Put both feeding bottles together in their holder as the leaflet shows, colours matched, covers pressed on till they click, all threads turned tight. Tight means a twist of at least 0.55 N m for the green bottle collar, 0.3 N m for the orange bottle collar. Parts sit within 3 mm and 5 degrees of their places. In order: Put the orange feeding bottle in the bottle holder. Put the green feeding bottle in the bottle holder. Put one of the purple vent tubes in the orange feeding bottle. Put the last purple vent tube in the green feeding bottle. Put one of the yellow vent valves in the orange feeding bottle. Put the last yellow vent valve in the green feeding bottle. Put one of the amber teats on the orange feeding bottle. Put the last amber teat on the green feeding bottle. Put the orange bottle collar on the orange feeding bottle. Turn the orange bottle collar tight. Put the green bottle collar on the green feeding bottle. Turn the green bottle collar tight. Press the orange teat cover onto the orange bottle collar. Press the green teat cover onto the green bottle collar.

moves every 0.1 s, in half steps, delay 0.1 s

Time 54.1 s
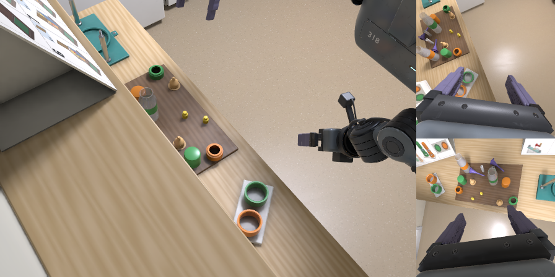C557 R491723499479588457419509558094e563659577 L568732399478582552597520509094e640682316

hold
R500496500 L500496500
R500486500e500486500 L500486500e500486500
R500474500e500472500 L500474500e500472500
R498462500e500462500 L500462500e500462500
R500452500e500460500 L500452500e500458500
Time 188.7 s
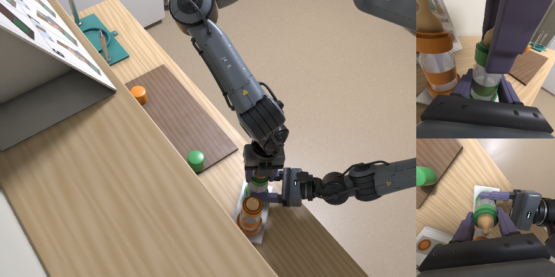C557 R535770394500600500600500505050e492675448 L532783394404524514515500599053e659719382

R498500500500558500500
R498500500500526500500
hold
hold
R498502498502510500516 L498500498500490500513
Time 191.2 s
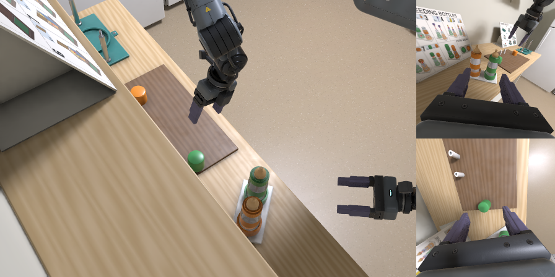C557 R496754435473596492573526564074e479651491 L581755375404521516517500599066e709695365

R432526573512444521500 L498500500
R434530571514446521500
R434532567516446521500
R432534569518446524500
R432536569520446524500
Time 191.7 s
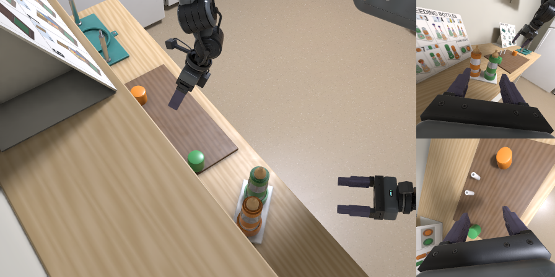C557 R478762455459591488525524594074e486651520 L580755375404521517517500599066e709695365

R430540568520448524500
R430542566522450524500
R432544567520454522500
R433548561515466517500
R440548549509478511500
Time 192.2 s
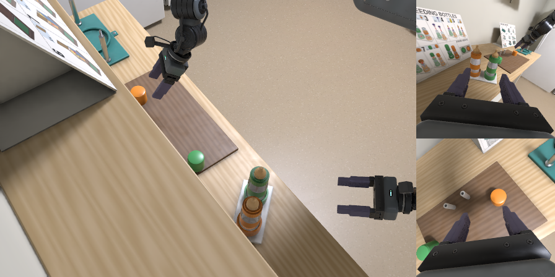C557 R458774474447583485478504597074e491649528 L580755375404521517517500599066e709695365

R455542530503488506500
R473530516
R490514505
R498504500500500500500
hold
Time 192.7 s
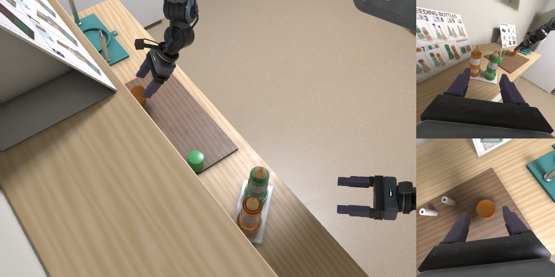C557 R450782481445582483471500596074e488653523 L580755375404521517517500599066e709695365

hold
R488514495
R479530492
R477538490
R477538492e494532473
R480530494
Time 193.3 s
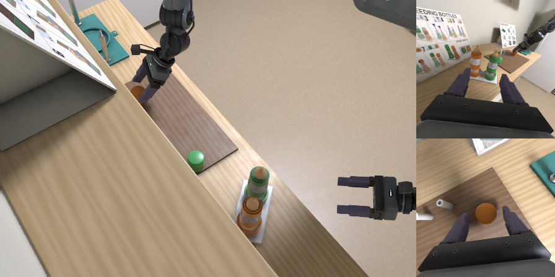C557 R446787479445582483471500596074e486657517 L580755375404521517517500599066e709695365

R488522499
hold
R498502498
hold
R500500500500500500495
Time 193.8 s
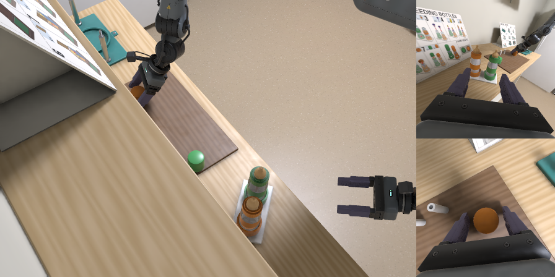C557 R443792478445582483471500596074e485662514 L580755375404521517517500599066e709695365

hold
hold
R500500500500500500495
hold
R500500500500500500495
hold
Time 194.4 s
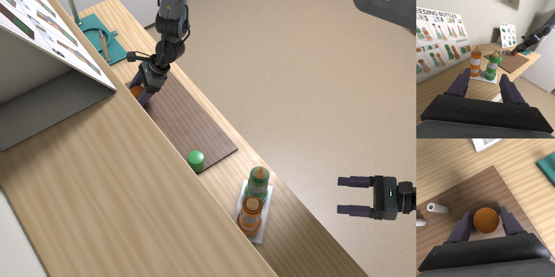C557 R443792478445582483471500596064e485662514 L580755375404521517517500599066e709695365

R500500500500500500495
hold
R500500500500500500495
hold
R500500500500500500495
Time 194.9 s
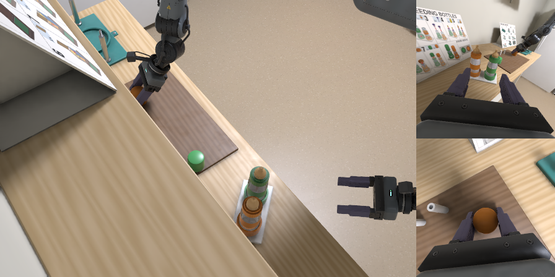C557 R443792478445582483471500596049e485662514 L580755375404521517517500599066e709695365

hold
hold
R500500502500500500495
hold
R498500500500500500504
hold
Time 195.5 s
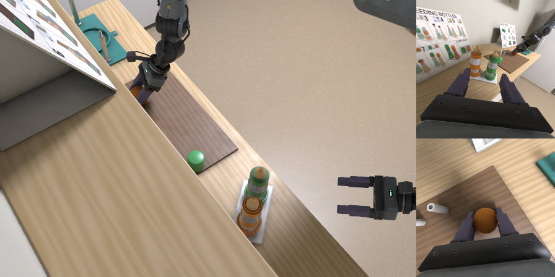C557 R443792479445582483471500596047e485662514 L580755375404521517517500599066e709695365

hold
R504482496
R513464489
R531456470502498498500
R551454448502494498500
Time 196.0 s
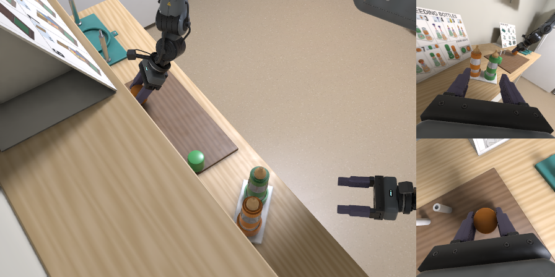C557 R444788477445582483471500596046e486659516 L580755375404521517517500599066e709695365

R562456433500486498500
R568458429502480496500
R572460428502476496500
R572462426500474496500
R573466424500474496500
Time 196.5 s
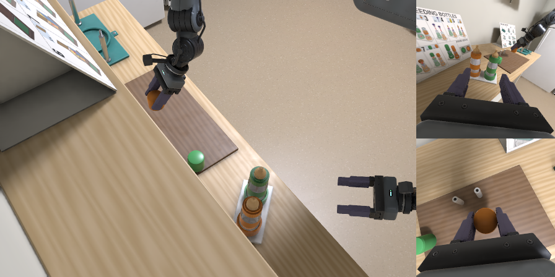C557 R461776460450583477457499590046e487653521 L580755375404521517517500599066e709695365

R573466424502474498500
R575466424500472498500
R573468424500472498500
R573468424500474498500
R575468422500474498500
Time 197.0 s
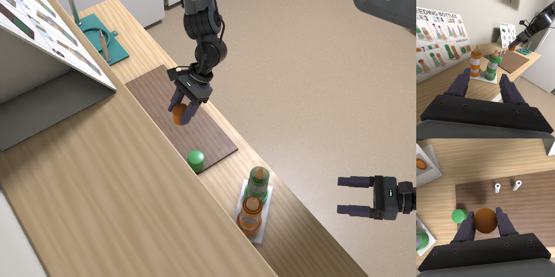C557 R481767439459585466435499576046e486654518 L580755375404521517517500599066e709695365

R573468422498472498500e486512457
R573468422498472500500e484512447
R573468422498474500500e485516441
R573470424498474500500e488516433
R573470422498472502500
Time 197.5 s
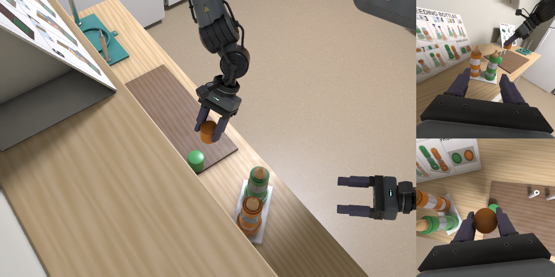C557 R502758418470584456418501557046e482658505 L580755375404521517517500599066e709694365

R571470422498474502500
R571472420496474502500
R569472420496476502500
R567474417498482502500
R561476419498488502500e511508391
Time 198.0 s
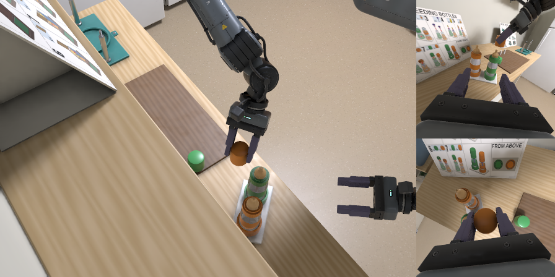C557 R522750396481582447406500535046e480663482 L580755375404521517517500599066e709695365

R544486433
R524496452500498500500
R510500475
hold
hold
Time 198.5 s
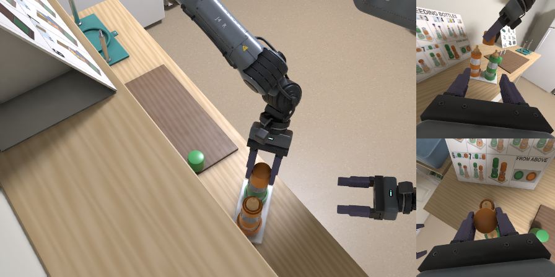C557 R532746380483582445404500529046e483665462 L580755375404521517517500599066e709695365

hold
R494504481
R487508461
R484512454
R485518459
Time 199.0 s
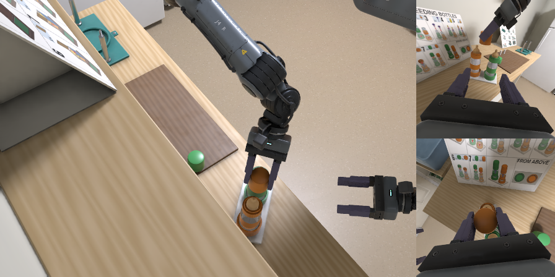C557 R530747376483582445404500529046e484666460 L580755375404521517517500599066e709695365

R490530473
R495540486
R498540496
R498534500
R500528500
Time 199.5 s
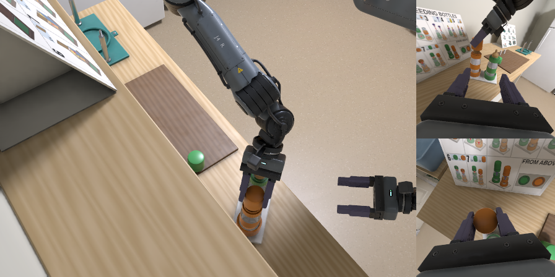C557 R528756369483582445404500529047e486669457 L580755375404521517517500599066e709695365

R500520500
R500510500500500500504
R500508502
R500508502500500500504
hold
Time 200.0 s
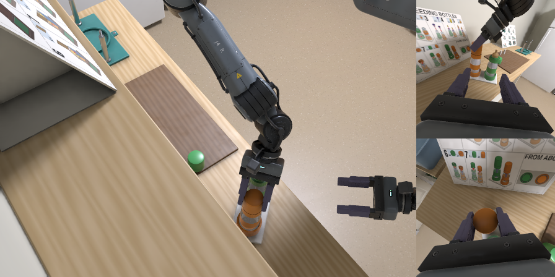C557 R528759369483582445404500529048e487671457 L580755375404521517517500599066e709695365

hold
R500508502500500500504
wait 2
R500502500
R500496500
hold
R500496500
R502502502
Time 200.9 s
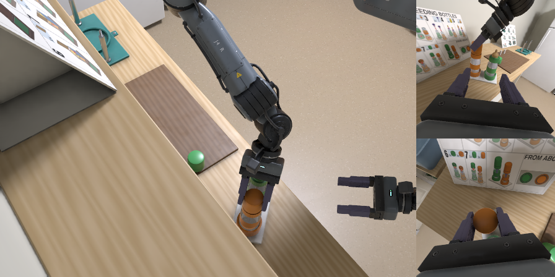C557 R528759369483582445404500529049e487671457 L580755375404521517517500599066e709695365

R502506502
R500508500
R500506500
R500504500
hold
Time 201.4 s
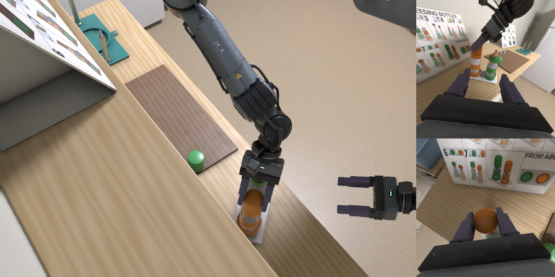C557 R528760369483582445404500529049e487672457 L580755375404521517517500599066e709695365

hold
R500506500
R500512500
R500516502
R500520502
R500524502
R500524502
R500524502500500500504e502502494
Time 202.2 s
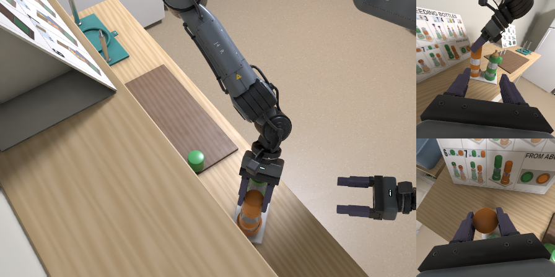C557 R528760369483582445404500529049e487672457 L580755375404521517517500599066e709695365

hold
R500516504
R500506504
R500500502
R500494502
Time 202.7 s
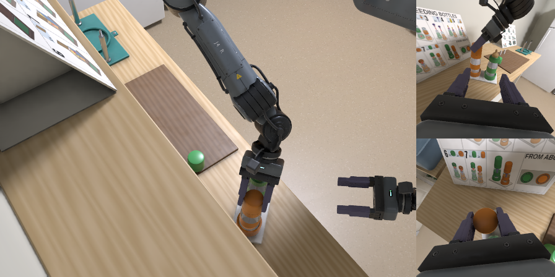C557 R528760369483581444404500529049e487671457 L580756375404521517517500599066e709695365

R500492502
hold
R500498500502500500500
hold
hold
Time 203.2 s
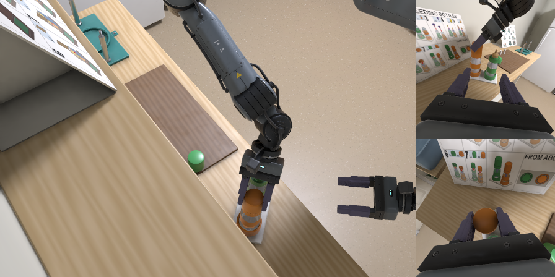C557 R528759369483582445404500529049e487671457 L580755375404521517517500599066e709695365

hold
R500504502
R500508502500500500517
R500508502
hold
hold
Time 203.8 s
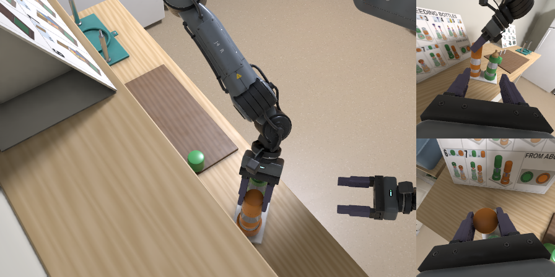C557 R528760369483581444404501529049e487671457 L580755375404521517517500599066e709695365

hold
hold
R502496500
R503480510
R504462522
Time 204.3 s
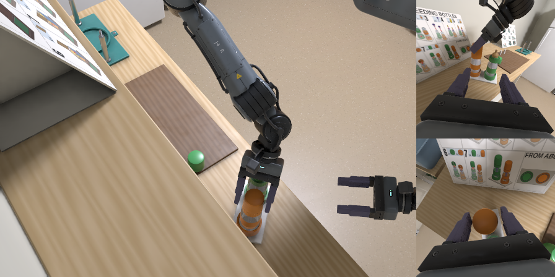C557 R528760370483582445404500529066e487671457 L580755375404521517517500599066e709695365

R495462536502502500500
R484472547502504500508
R466488565504512496500
R453506584508520495500
R444522590511526493500
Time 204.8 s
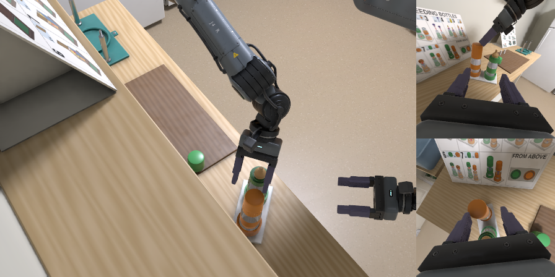C557 R525752381482583447406501534066e483666467 L580755375404521517517500599066e709695365

R443532585511528493500
R441542581508528495500e495492560
R443550580508528497500
R443556576508528497500
R446562570508528497500
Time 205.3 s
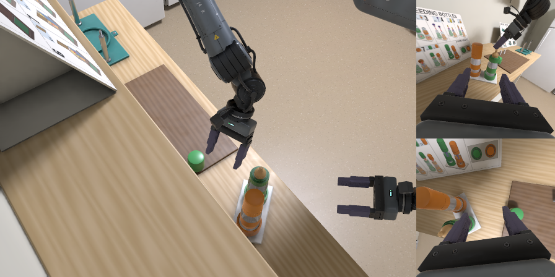C557 R509762404474588460418502557074e480665485 L580755375404521517517500599066e709695365

R446568564506526497500
R451568554504524498500
R463558537504514500500
R477544516502506500500
R488524505
